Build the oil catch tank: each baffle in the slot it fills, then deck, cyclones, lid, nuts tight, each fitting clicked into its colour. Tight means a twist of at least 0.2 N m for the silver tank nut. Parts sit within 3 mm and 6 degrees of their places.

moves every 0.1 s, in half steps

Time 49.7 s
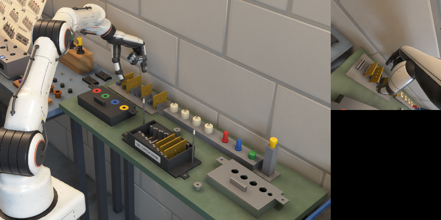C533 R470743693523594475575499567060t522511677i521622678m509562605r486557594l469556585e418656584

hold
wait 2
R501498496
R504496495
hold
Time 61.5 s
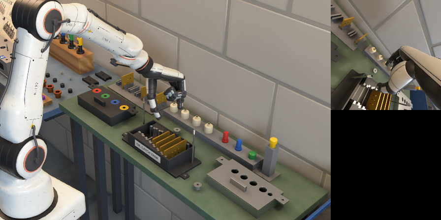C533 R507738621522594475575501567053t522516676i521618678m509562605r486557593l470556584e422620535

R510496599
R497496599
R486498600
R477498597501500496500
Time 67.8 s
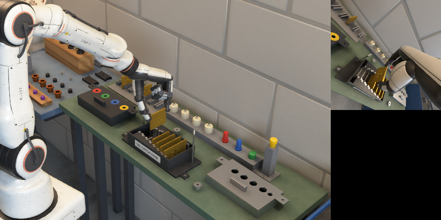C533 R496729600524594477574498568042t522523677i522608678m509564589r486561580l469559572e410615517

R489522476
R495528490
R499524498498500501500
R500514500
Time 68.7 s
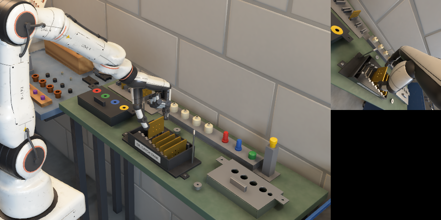C533 R495736599523594475574500567042t522523677i522609678m509564589r486561580l469559572e411615518

R499508498502502501500
R501512498
R501512498
hold
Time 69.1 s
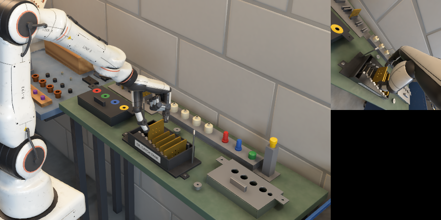C533 R495738598523594475574500567042t522523677i522609678m509564589r486561580l469559572e412615519

hold
hold
R501508498
R501518498
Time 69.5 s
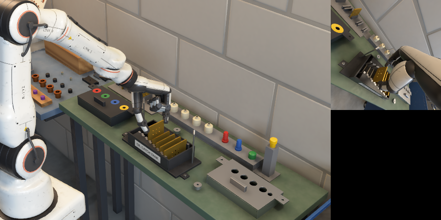C533 R495740598523594476574499567042t522523677i522609678m509564589r486561580l469559572e412615520

R499528498
R499532498
R499530498
R499522498t502515498i501485498
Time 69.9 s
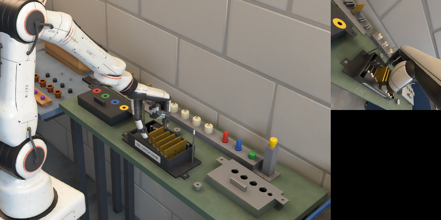C533 R495746598523594475574499567042t522523677i522609678m509564589r486561580l469559572e415616524

R499510498t500505500i500495500
Rt500499500i500501500
R501500498t500499500
Rt500498500i500501500
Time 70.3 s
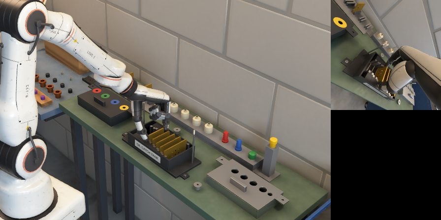C533 R495747598523594476574499567044t521522677i522611678m509564589r486561580l469559572e415616524

Rt500498500i500502500
Rt500494500i500506500m500499503r500499502l500499502
Rt500491500i500509500m500499508r500500505l500500504
Ri500509500m500497510r500499506l500499505
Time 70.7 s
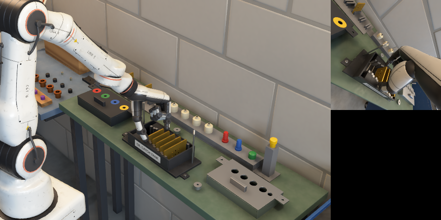C533 R495747598523594476574499567049t521519677i521616678m509562594r486561583l468559575e415616524

Rt500491500i500504500m500499510r500495506l501497508
Rm500500508r500496506
Rt501490500i500505500r500498506l501499503
Rm500500503r500501505l501500502
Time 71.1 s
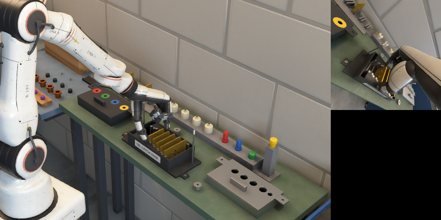C533 R495747598523594476574499567049t521519677i522616678m509562604r486557591l469556582e415616524

Rt501489500i500506500r500500503l501500502
Rt500488500m500500501r500500502
hold
Rt500487499i499507499
Rt500486499
Ri499508500
Rt501486500
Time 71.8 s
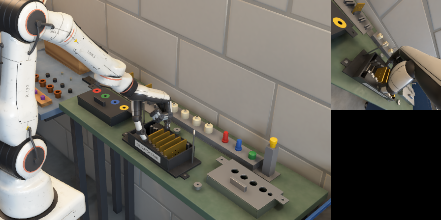C533 R495747598523594476574499567051t521517676i521617678m509562605r486557594l470556584e415616524

Rt501486500
Rt501485500i500508500
hold
Rt501485500i500509500
Rt501484500
Ri500510500
hold
Rt501483500i500511500
R497494497
R497480497t501482499
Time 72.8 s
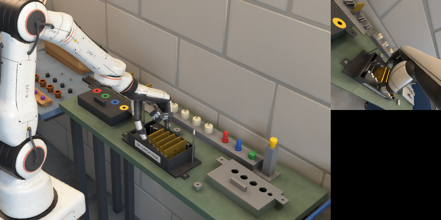C533 R495746598523594476574499567061t522510677i521623678m509562605r486557594l470556584e415616524

R498462501t500495499i500500499
R499448510t499502500i500499500
R493454523t499510500i500493500
R488470538t500514500i500494500
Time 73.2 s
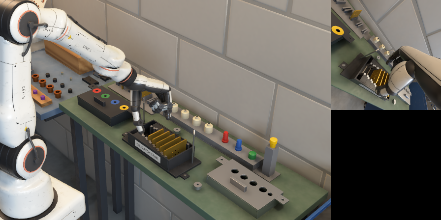C533 R494737601523594476574499567066t521505676i521624678m509562605r486557594l470556584e412615520

R483484562t500513500
R478494581t500505500i500495500
R472498592t500499500i500499500
R471498596t500504500i500494500m500500499r500500499
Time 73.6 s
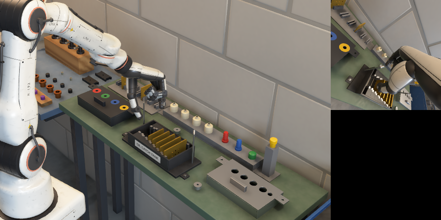C533 R489735617523594475575500567052t522516676i521617678m509562605r486557594l470556584e415617529

R471500596t500502500i500498500m500500501r500501500
R470500598t500505500i500495500m500500499r500500499
R470498598t499500500i500501500m500500501r500500501
R472498598i500501500
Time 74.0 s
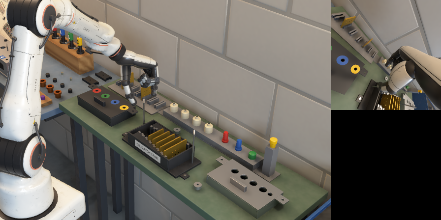C533 R482735639522594475575500566046t521520676i521613678m509562605r486557593l470556584e417622544

R473498596t500499500
R471498596
R471498596
R471498596
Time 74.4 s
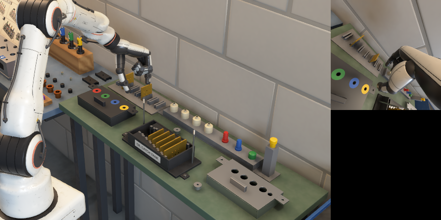C533 R476735661522594475575500566048t521519676i521614678m509562606r486557594l470556584e418631559

R473498596
R473498596
R471498596
R472498594
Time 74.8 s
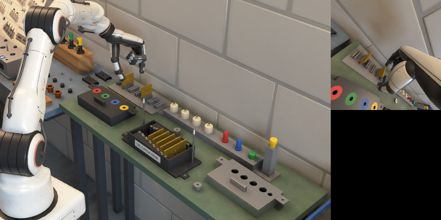C533 R470735680522594474575501567048t521519676i521614678m509562606r486557594l470556584e417644575

R476500585
R482502572
R487514548
R491524529
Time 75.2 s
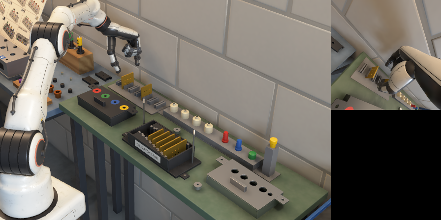C533 R464737698522594474575501567048t521519676i521614678m509562606r486557594l470556584e416660587

R496528513502500499500
R499522504
R501512498
hold
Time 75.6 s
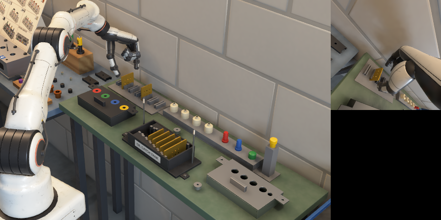C533 R463743701523594475575500566048t521519676i521614678m509562606r486557594l470556584e415664589

R501498496
hold
hold
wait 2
R501498498
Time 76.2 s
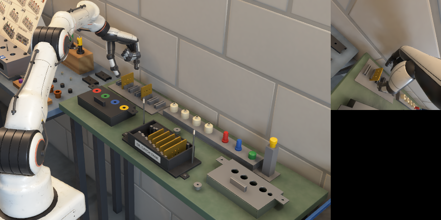C533 R464743701523594475575500567048t521519676i521614678m509562606r486557594l470556584e415664589

R501500498
R501506498
R501514496
R501522496500498500500
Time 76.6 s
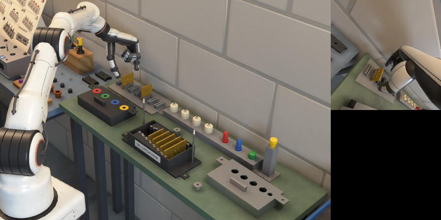C533 R464744701522594475575500567048t521519676i521614678m509562606r486557594l470556584e416665589

R501522498
R501516498
R499510498
hold
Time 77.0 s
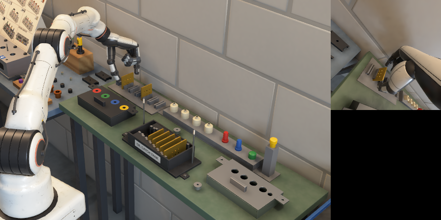C533 R464749701523594475574500567048t521519676i521614678m509562606r486557594l470556584e416666590

hold
hold
R501498496t500506500i500494500
Rt500512500i500489500
Rt500502500i500499500
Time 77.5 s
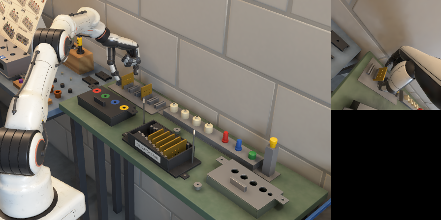C533 R464749701523594475574500567039t521524676i521608678m509562606r486557594l470556584e416666590

Rt500507499i500494499m500500497r500500498l500500499
Rt501513498i501487498m500499495r500500496l501500496
Rt501519497i502481497r500500496
Rm500500495r500500496l501501496
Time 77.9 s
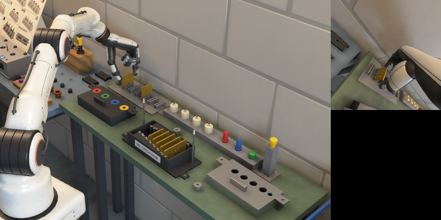C533 R464749701523594475574500567034t522528676i521606677m509561601r486557591l470556581e416666590

Rt501519497i502482497m500500495r500500496l501501497
Rm500500496r500500496l501501497
Rm500500496r500501496l500501497
Rm500500496r500501496l500501497
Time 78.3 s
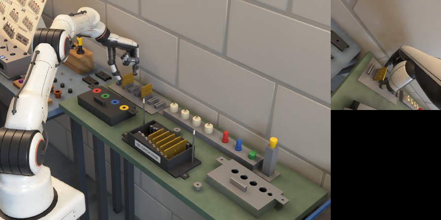C533 R464749701523594475574500567034t521528676i522605678m509561596r486557586l470558577e416666590

Rm500500496r499501496l500501497
Rm500501496r499501496l500501497
hold
Rm500502498r500502498l500501498
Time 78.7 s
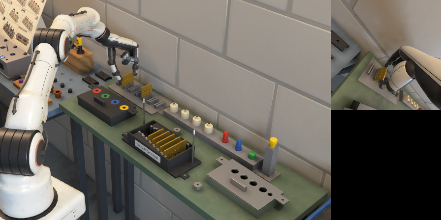C533 R464749701523594475574500567035t521528676i522605678m509562591r486558581l469559573e416666590

hold
hold
R501496496t502519497m500501499r499502499
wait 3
R501486496
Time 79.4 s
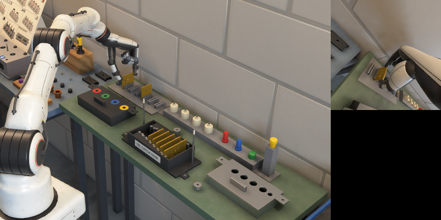C533 R464749701523594475574500567036t522528676i522606678m509564589r485561579l469560572e416665589

R501474496
R501456498
R501442498
R502436494
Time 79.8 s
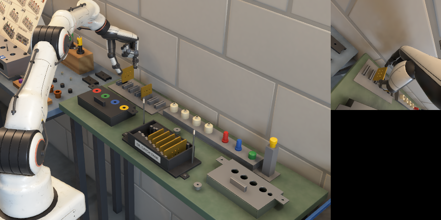C533 R464739701523594476574499567036t522528676i522606678m509564589r485561579l469560572e416663588

R505436489
R512440483
R518444476
R528450464
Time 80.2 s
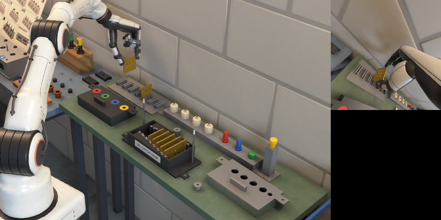C533 R466728698523594476574499567036t522528676i522606678m509564589r485561579l469560572e416657585

R538456451
R551466436
R559478424
R563490417
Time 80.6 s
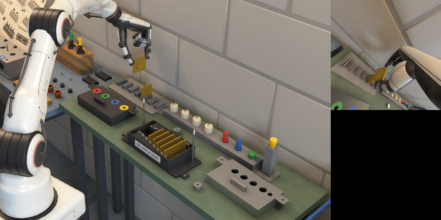C533 R478721683523594476574499567035t522528676i522606678m509564589r485561579l469560572e419644574

R564496415
R558498411
R551496407
R542496404
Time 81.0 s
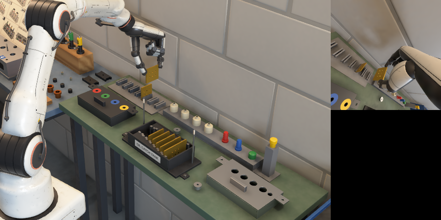C533 R491721664523594476574499568035t522528676i522606678m509564589r485561579l469560572e422632560

R534496402
R524498399
R515496396
R505496395
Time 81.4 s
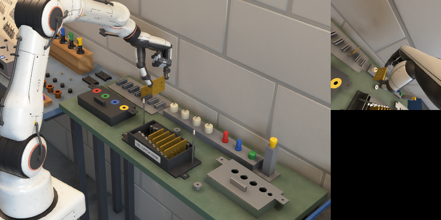C533 R496721642523594476574499568035t522528676i522606678m509564589r485561579l469560572e421623545

R497496394
R488498394
R485498397
R484500401
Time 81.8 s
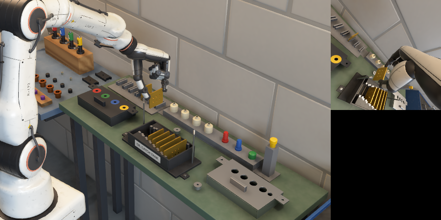C533 R493721619524594477574498568035t522528676i522606678m509564589r485561579l469560572e414617527

R485504406
R488514423
R492528443
R496544465
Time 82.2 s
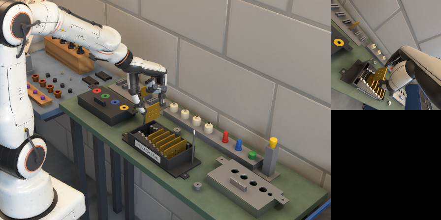C533 R491725605523594476574499568035t522528676i522606678m509564589r485561579l469560572e409615516

R497552482
R498544491
R497530495
R499514498
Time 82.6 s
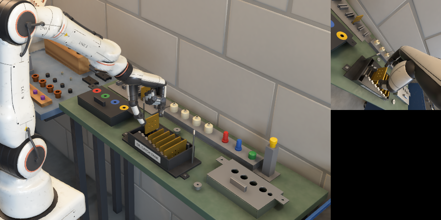C533 R491735602523594475574500567035t522528676i522606678m509564589r485561579l469560572e411615519

R500504500
hold
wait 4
R498498499
hold
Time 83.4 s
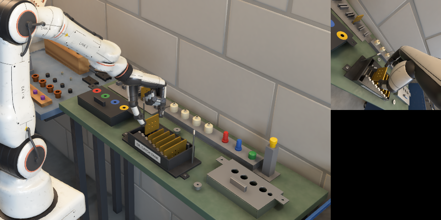C533 R491735603523594475574499567035t522528676i522606678m509564589r485561579l469560572e411615519

hold
hold
R501506498
R499512498499500502500
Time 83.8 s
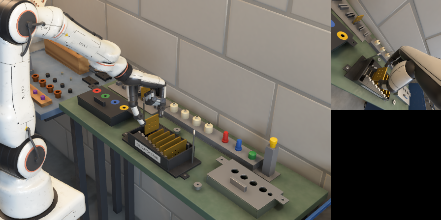C533 R491736603523594475574499567035t522528676i522606678m509564589r485561579l469560572e411615519

R499514498
R500510500
R500506500
Rt500518497
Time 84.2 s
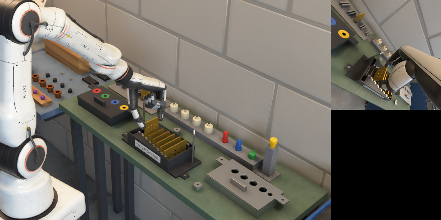C533 R491739603522594475574500567035t522528676i522606678m509564589r485561579l469560572e412616521

R499498498
hold
hold
R501506498
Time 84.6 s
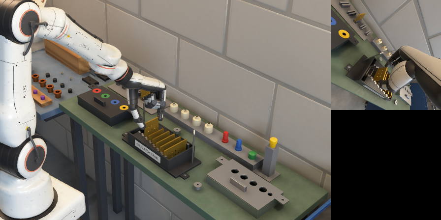C533 R491739603522594475574500567036t521528676i522606678m509564589r485561579l469560572e412616521

R501516498
R499528498
R499534498
R499530498
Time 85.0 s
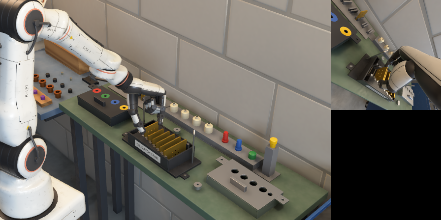C533 R491743603522594475574500567036t521528676i522606678m509564589r485561579l469560572e414616524

R501522498t501514498i501486498
Rt500505499i500495499
R499502498t500499500i500501500
Rt500499500i500502500
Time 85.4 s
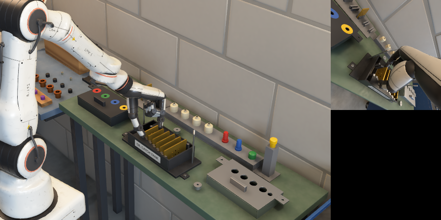C533 R491747603523594475574500567037t521527676i521606677m509564589r485561579l469560572e415617526

Rt500499500i500502500
Rt500498500i500503500
Rt501493500i501506500m500499503r500499502l500499502
Rt501491500i501509501m500499508
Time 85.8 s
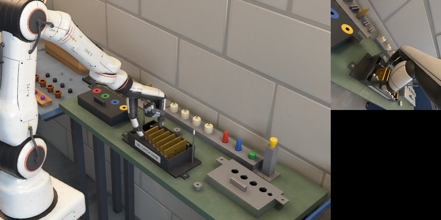C533 R491747603523594475574500567041t521524676i521609677m509564590r485561580l469559572e415617526

Rt501491500i501509501m500499508r500497508l501497507
Rt500496500i500508501m500500509r500498506l502496506
Rm500499508l501498507
Rm500499507r500500503l501499505
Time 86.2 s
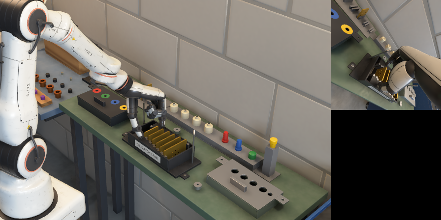C533 R491747603523594476574500567049t521519676i521617678m509562601r486558587l470555580e415617526

Ri500503500r500500503l500501504
Rt500499500i500501499r500499506l501500503
Rt500506500i500495500m500500499r500499503l501500501
Rt501512499i501488499m500500495r500500498l501501497
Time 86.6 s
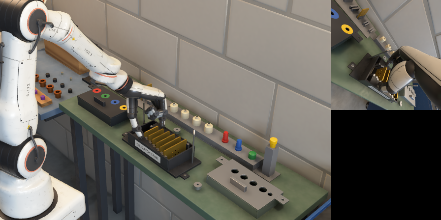C533 R491747603523594475574500567048t521520676i521617678m509562605r486557593l470555584e415617526

Rt501515499i501484499r500500496l501501496
Rt500509499i501490499m500500495r500500496l501501496
R501492498t500504500i500497500m500500496r500501496l501501497
R501480498t500499501i500503501m500500496r500501496l500501497
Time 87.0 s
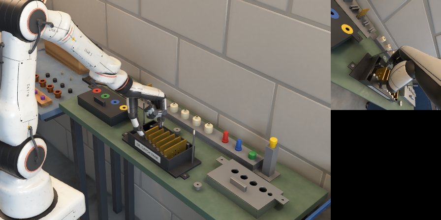C533 R491747603523594475574500567036t522528676i522608678m509562598r486557587l470557579e415617526

R499456502m500500499r500501499l500500499
R498440508t500499500i500501500m500500501r500500501l500499501
R492442519t500498500i500499500m500500505r500500503l500500502
R486454533t500496500i500501500m500500506r500498504l500500502
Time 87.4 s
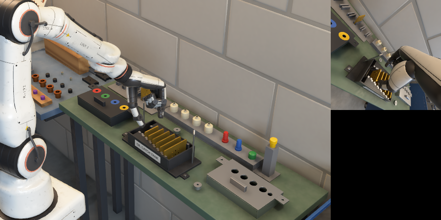C533 R490737604523594476574500567038t521527677i521610678m509562598r486558587l469557579e412616521

R477468554501500502500t500496500i500501500m500500505r500499504l500500502
R471484568i500500499m500500504l500500502
R467494582501500502500i500499500r500500503l500500502
R466498590r500500503l501500502
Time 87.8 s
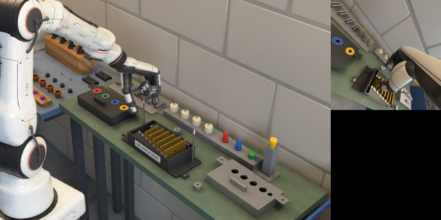C533 R484732619521595476574500567041t521523677i521610678m509562605r486556592l469557582e413617527

R470498593504500501500r500501502
R477498596506500502500l501499501
R487498598l500499501
R496500597503498503500l500499501
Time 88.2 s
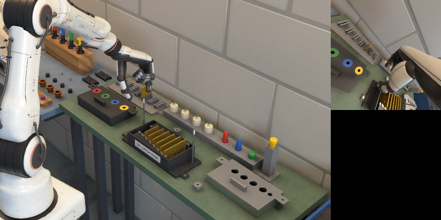C533 R478732641520595477575500567041t522523677i521610678m509562605r486557594l470556584e416621542

R506500596
R515498596506500502500
R522496594
R525498591506500502500
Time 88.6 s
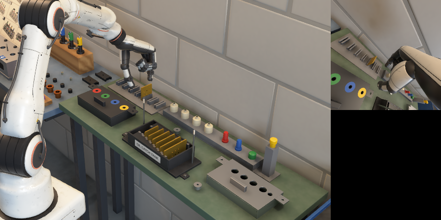C533 R480732663518596478575501567041t522523677i521610678m509562605r486557594l470556584e420631558

R523506576
R518516558
R514530538
R510540522506498500500
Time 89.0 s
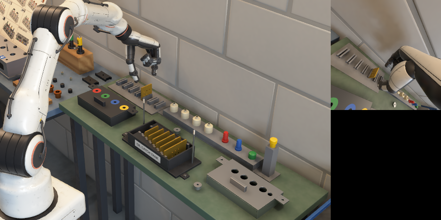C533 R483735676517596479575502567041t522523677i521610678m509562605r486557594l470556584e423641570

R506536508
R504524499
R503512497502500499500
hold
